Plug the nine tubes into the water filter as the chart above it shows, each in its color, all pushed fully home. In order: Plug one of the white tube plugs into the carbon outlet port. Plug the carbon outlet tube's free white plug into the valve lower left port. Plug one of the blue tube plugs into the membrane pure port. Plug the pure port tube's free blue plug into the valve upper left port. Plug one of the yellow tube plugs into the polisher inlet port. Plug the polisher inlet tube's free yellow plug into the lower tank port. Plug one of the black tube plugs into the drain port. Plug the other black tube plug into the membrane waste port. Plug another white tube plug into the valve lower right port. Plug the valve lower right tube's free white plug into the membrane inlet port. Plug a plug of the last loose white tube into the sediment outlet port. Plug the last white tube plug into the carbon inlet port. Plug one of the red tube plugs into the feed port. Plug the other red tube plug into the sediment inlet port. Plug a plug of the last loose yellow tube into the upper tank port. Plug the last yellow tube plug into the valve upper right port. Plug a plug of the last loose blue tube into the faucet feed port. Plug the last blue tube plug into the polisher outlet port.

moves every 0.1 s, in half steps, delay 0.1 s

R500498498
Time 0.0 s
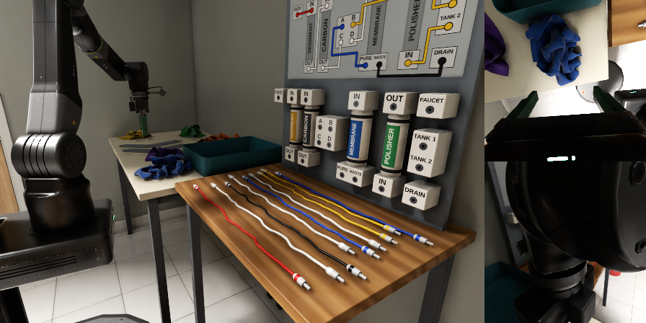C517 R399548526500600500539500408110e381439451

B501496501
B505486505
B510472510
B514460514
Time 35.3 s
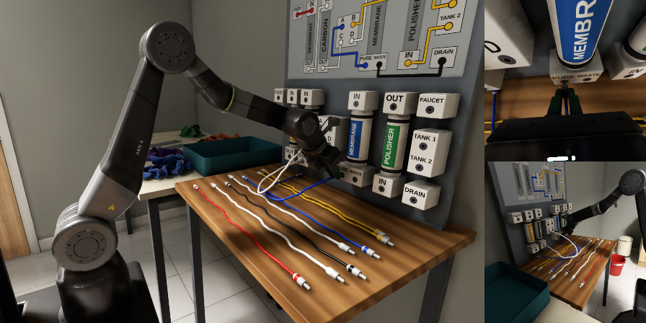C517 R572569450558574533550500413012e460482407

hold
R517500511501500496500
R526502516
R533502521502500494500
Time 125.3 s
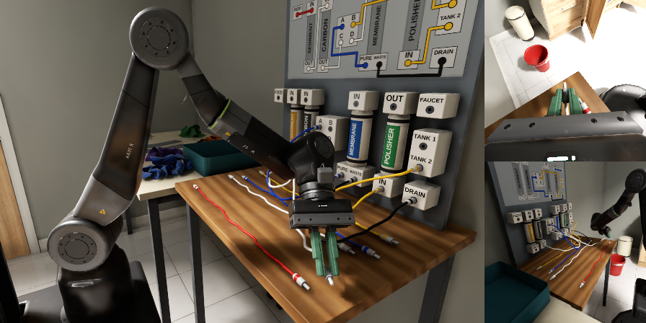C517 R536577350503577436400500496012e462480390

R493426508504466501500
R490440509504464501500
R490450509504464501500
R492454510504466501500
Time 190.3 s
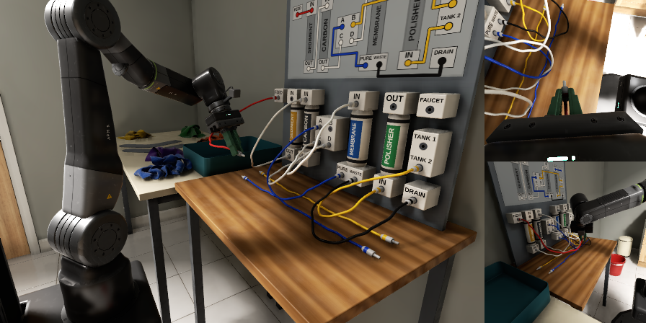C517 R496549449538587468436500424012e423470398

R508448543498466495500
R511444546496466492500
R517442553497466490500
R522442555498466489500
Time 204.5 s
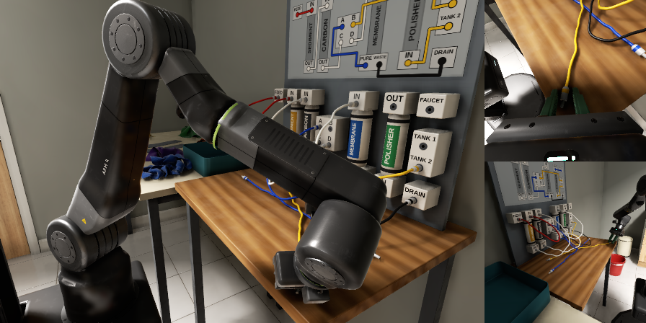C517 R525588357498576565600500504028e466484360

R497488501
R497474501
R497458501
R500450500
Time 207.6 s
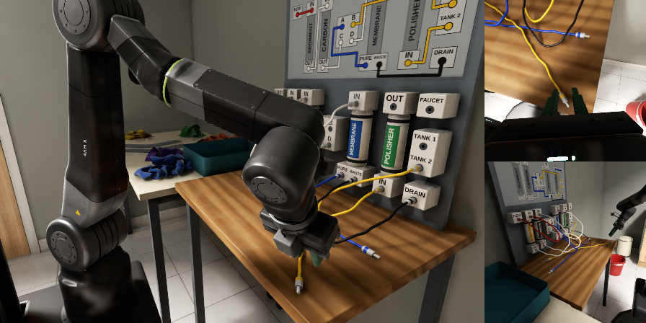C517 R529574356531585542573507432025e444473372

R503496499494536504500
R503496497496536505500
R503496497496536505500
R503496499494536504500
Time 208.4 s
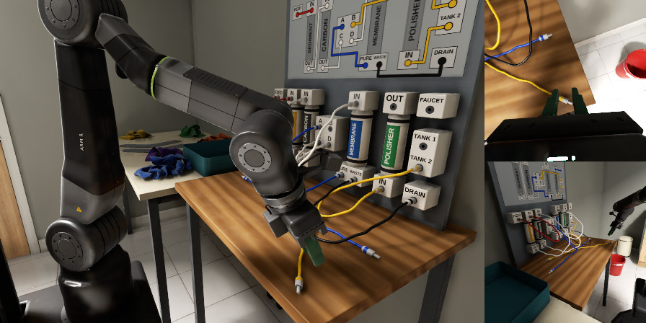C517 R531572354542590514523504403025e435470378

R501496498497538503500
R501496496497536503500
R499496496497536503500
R499496497496538501500
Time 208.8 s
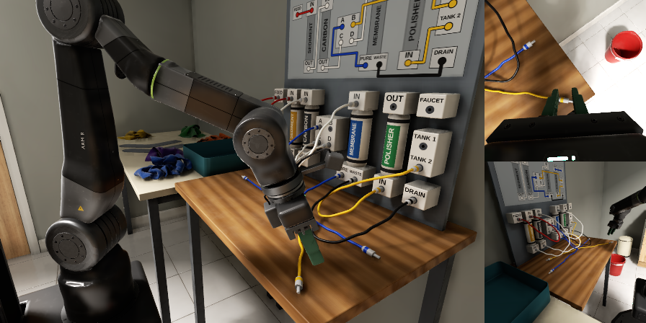C517 R531571354541591500495502400025e433470380

R499498497496538501500
R499498497497538501500
R499498497497538501500
R499498497498538499500
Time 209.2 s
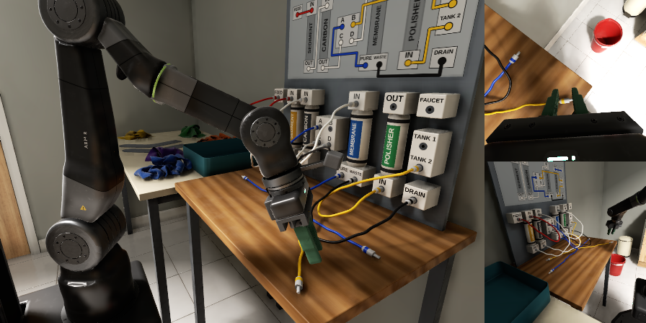C517 R531571353538591486467499406025e432470382

R499498497498538499500
R497498497498538499500
R497498497498538499500
R497498497499536497500
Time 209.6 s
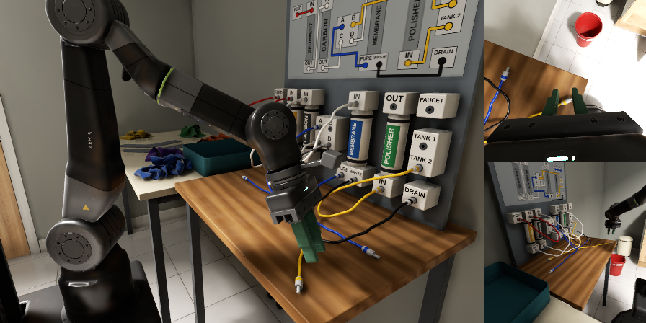C517 R531571352533591474441498419025e434470383

R497498497497536497500
R496500499497538497500
R496500501497538497500
R496500501497536497500
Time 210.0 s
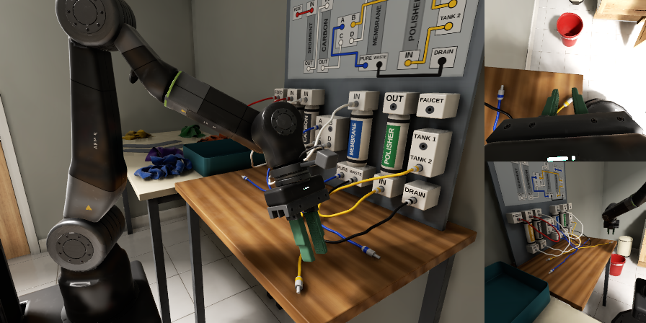C517 R531570351526590464421498439025e437471384

R495500502494536498500
R493502502494538498500
R493502502494538498500
R494504504492536497500
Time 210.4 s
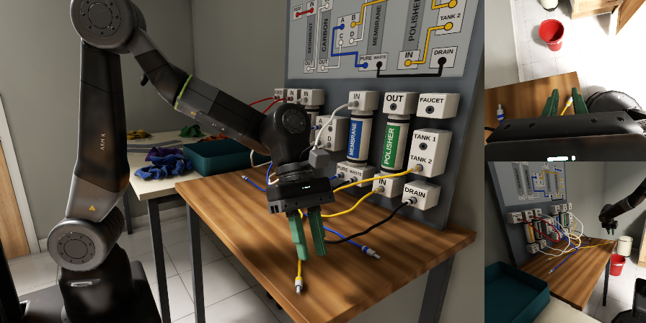C517 R529571352515588455407498464025e442472385

R493504506491536497500
R491504507491536497500
R490506509490536498500
R489508513490536498500
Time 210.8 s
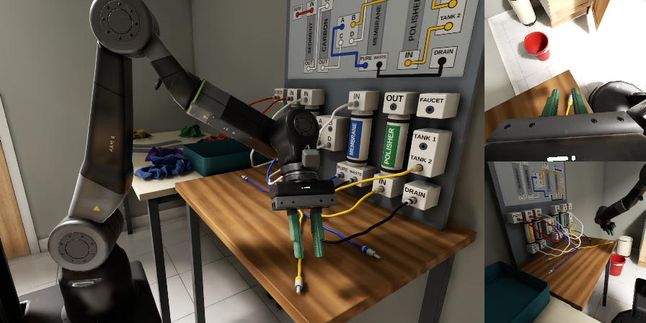C517 R528572353503584446400499492025e448474387

R488510515487534500500
R486510514485532499500
R489508513487524500500
R492504510491516501500
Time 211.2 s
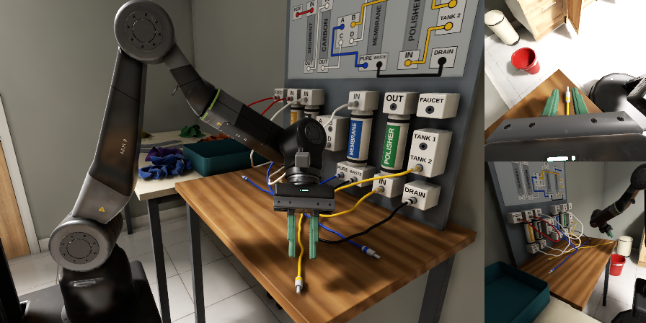C517 R526574356489578439401500517025e456477391

R496502505496510501500
hold
hold
hold
hold
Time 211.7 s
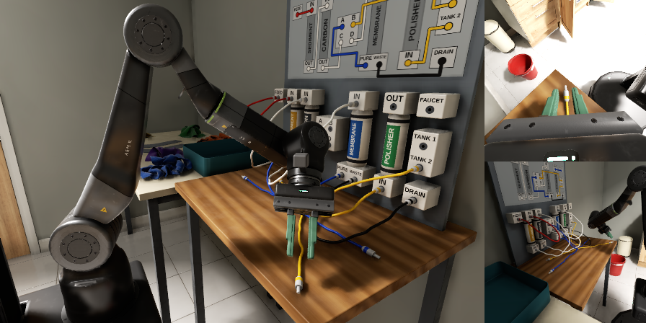C517 R525575357485576437403500523025e459478392

R497512497497500501500
R496528494496500501500
R498542495493502502500
R498548495493502502500
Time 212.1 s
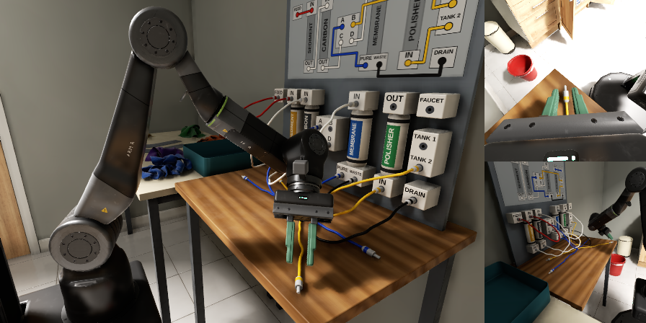C517 R525579356485575435403500523025e461479392

R497542497
R498532499
R497518501
R497508501
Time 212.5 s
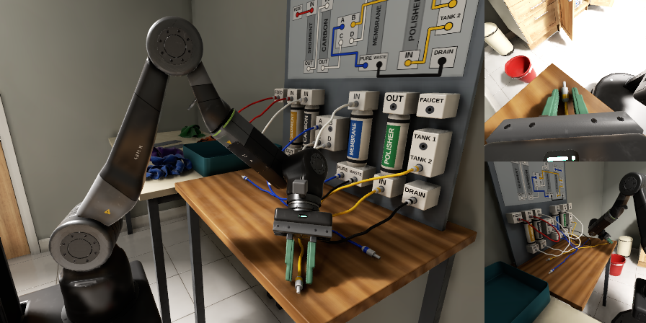C517 R525588356484573434403500524025e467482394

hold
hold
R498500499500500500475
hold
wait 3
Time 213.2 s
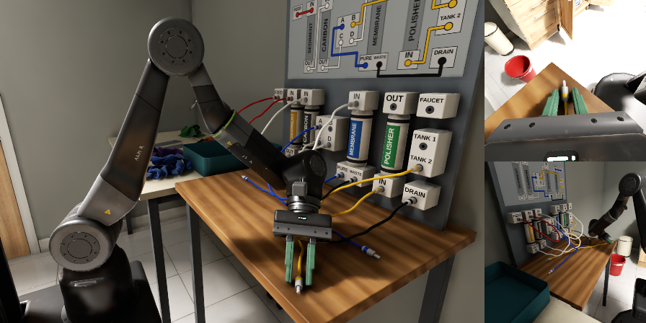C517 R525588356484573434403500524022e468483394

hold
hold
hold
R497480501
R496456499
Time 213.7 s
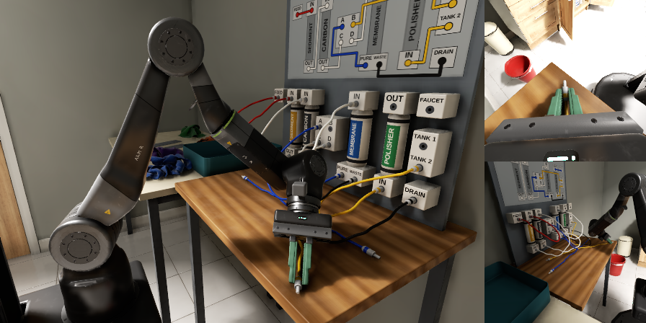C517 R525588356484573434403500524012e468483394

R489430490503498499500
R480414478503496499500
R465418462504492499500
R453432447506488500500
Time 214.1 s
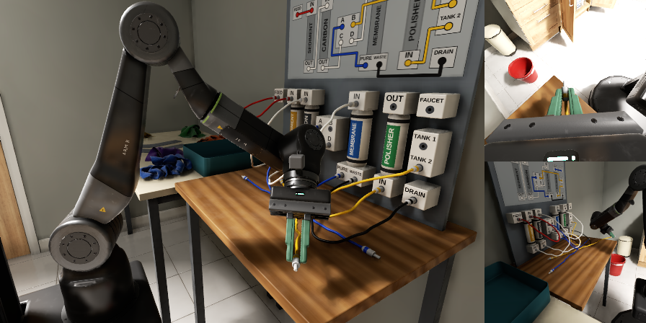C517 R522572352486574435402500521012e458477391

R445444435509484499500
R442452432509484499500
R442452432509484499500
R447448434509482499500
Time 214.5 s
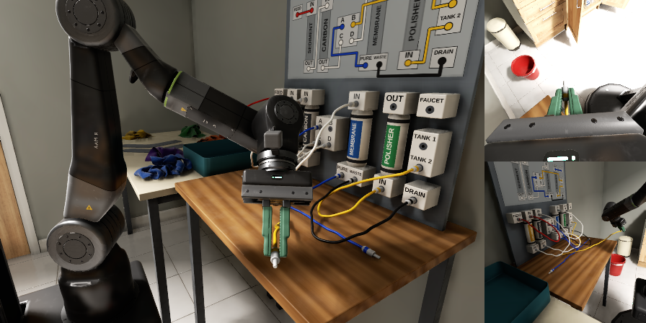C517 R510560338494579439400499510012e437471384

R456442435509476499500
R468434437506472500500
R486426444504468499500
R503422452504466499500
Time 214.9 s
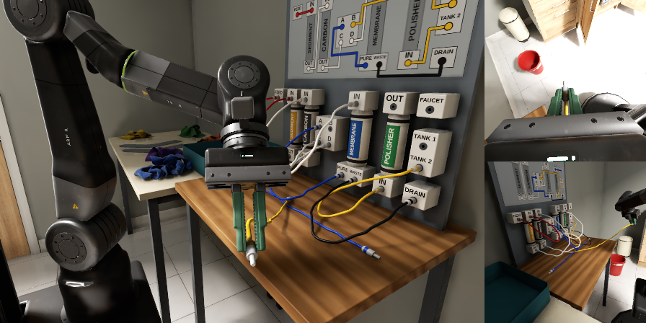C517 R502547323505583444400500490012e418468383

R518424464502464501500
R527426472500462500500
R537426480498464499500
R543430486498464499500
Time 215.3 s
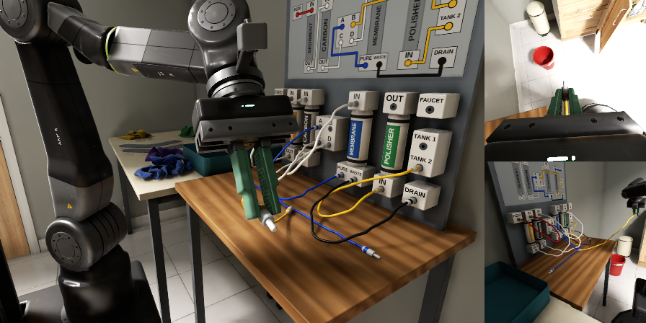C517 R506530315521584450407501463012e412468384

R549438494498464499500
R552444504496464499500
R555454514497464497500
R556464522499462497500
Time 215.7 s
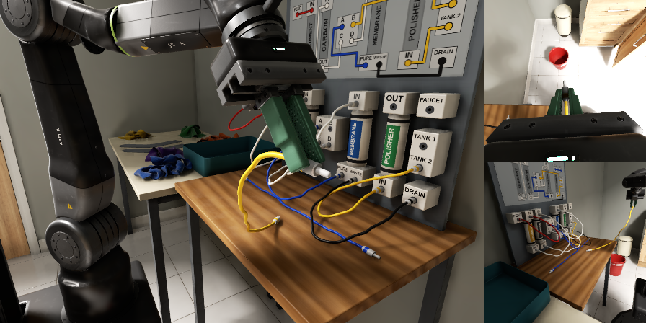C517 R517517315534583455421500439012e415468383

R555474531499462497500
R556480540499464497500
R556488546499464497500
R556494550499464497500
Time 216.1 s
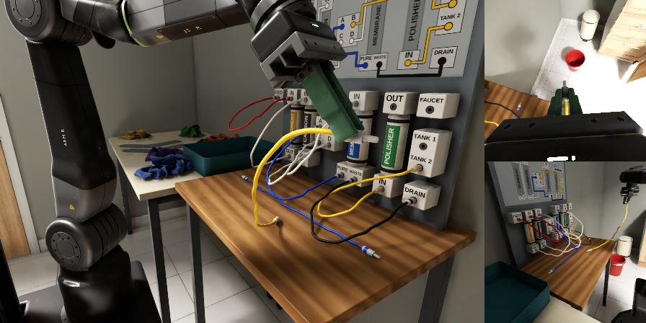C517 R530511322547582466441501419012e419468382

R558502557501464498500
R558508564501464498500
R557514570499464497500
R556518574499464497500
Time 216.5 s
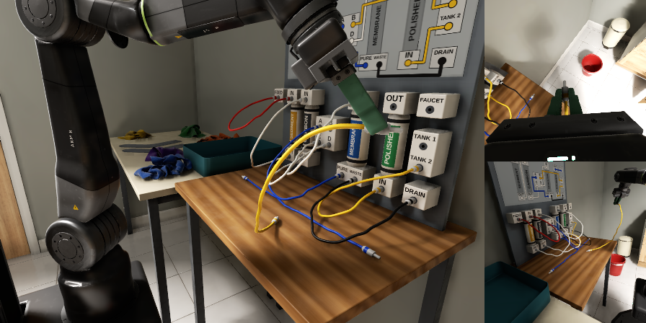C517 R543512335556581480465501406012e424469381

R559522577501464498500
R558526581501464496500
R559530583501464496500
R556532585501464498500
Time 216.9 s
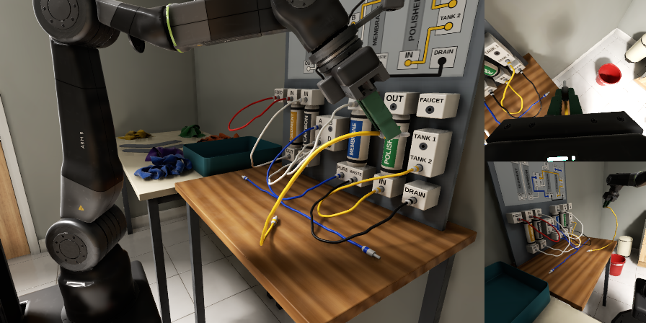C517 R556518353560580496492501400012e431470381

R556532585499464497500
R556532585499464496500
R555532584501464496500
R555532584501464498500
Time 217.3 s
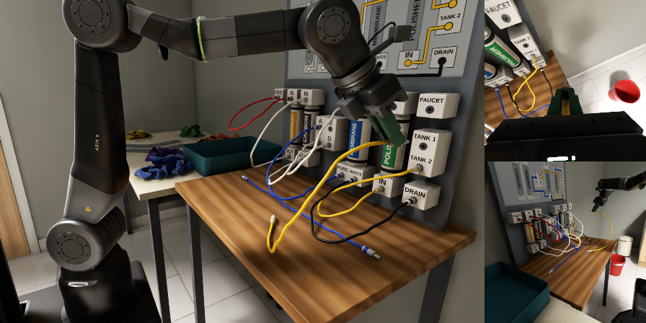C517 R569526371561579513520500402012e441472382

R555530584501466498500
R554528579501468498500
R557524572501474498500
R560520562501482498500
